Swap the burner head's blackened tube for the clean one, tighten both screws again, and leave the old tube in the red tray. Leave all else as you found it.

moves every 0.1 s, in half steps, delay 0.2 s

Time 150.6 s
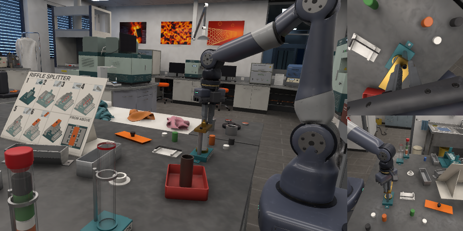C512 R533553470499600500582500557016e594456424

R500498500501380498500
R502500501500380500500
R502500501500378500500
R502500501501378498500
R500500500501378498500
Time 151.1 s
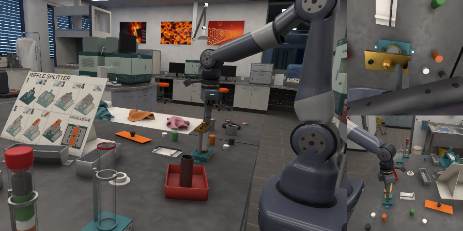C512 R533553470500600501485499599016e594456424

R500500500501380498500
R500498500500380500500
R502498501500380500500
R502500501500394500484
R502500501500480500500
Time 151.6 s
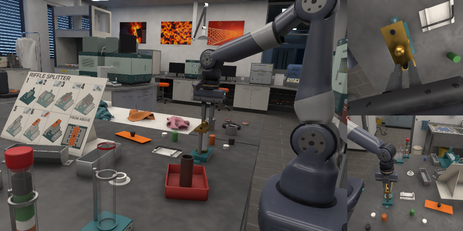C512 R533553470500600501404500529016e594456424

R502500501500570500500
R502500499500612500500
R502500499500622500500
R502500499499622502500
R502500499499622502500
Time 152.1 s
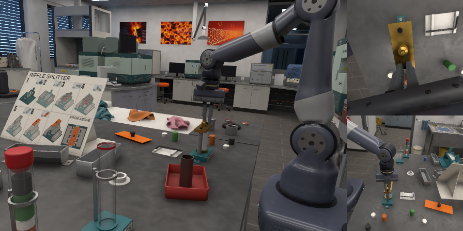C512 R533553470500600501405499532009e594456424

R502500501498620501500
R502500501498622499500
R502500501500622500500
R502500501500620500500
R502500501499620502500
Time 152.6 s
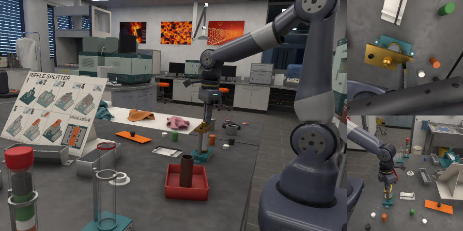C512 R533553470500600501499499600009e593456424

R502500501499620502500
R502500501499620502500
R502500501499620502500
R502500501500620500500
R502500501500620500500
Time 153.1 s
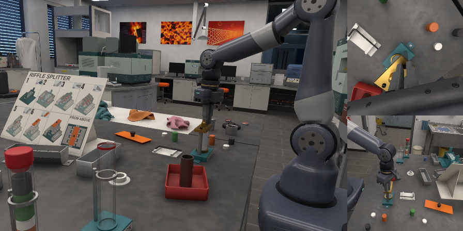C512 R533553470500600501584500554009e594456424

R502500501499622502500
R502500501499620502500
R502500501500620500500
R504500501500620500500
R504500501500620500500
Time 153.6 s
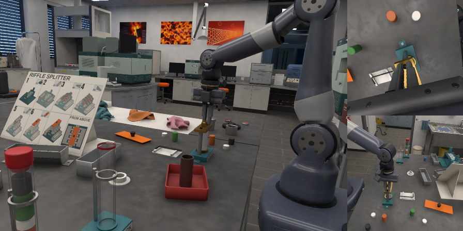C512 R533553470500600500585501447009e593456424

R504500501500620500500
R502500501500620500500
R502500501500606500510
R502500499500522500500
R502500501500432500503
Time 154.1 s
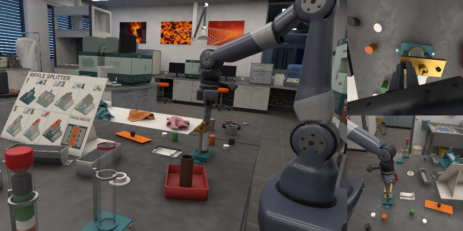C512 R533553470500600500490500400009e593456424

R502498501500388500500
R502498501500380500500
R500500500500380500500
R500500500501378498500
R500500500501378498500
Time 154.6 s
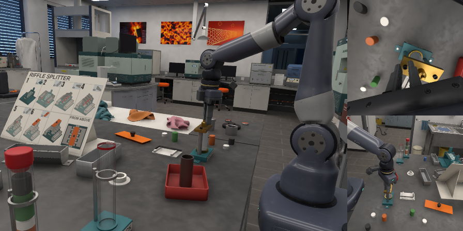C512 R533553470500600500537500407016e594456424

R502500501500380500500
R502500501500380500500
R500498500500380500500
R500498500501378498500
R502500501501380498500
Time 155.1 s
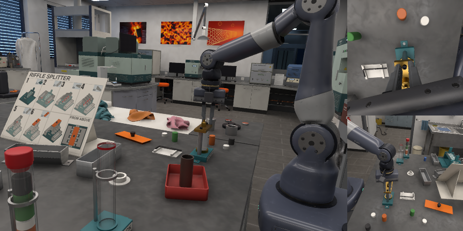C512 R533553470500600501600500493016e594456424

R502500501500380500500
R500500500500380500500
R500500500501380498500
R500500500501378498500
R502498501501378498500
